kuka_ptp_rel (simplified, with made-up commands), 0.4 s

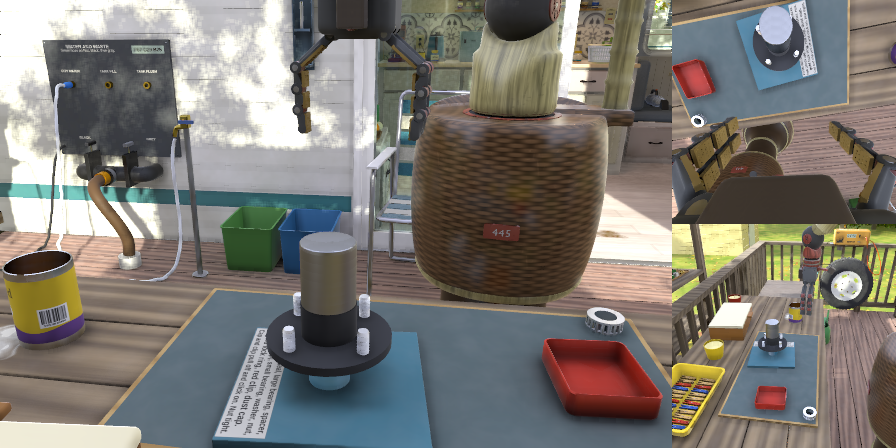R joints 24 5 26 107 0 42 -24, 473 -192 275, 0 0 -100, 0 -100 0, 132. Torso joints 265. Camera 1137 -26 400, -90 -27 -34, -28 96 -1

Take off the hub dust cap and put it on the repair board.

PTP_REL {A1 -0.72, A2 1.01, A3 -0.16, A4 -1.23, A5 -0.14, A6 -0.18, A7 2.82}
GRIP(92.0)
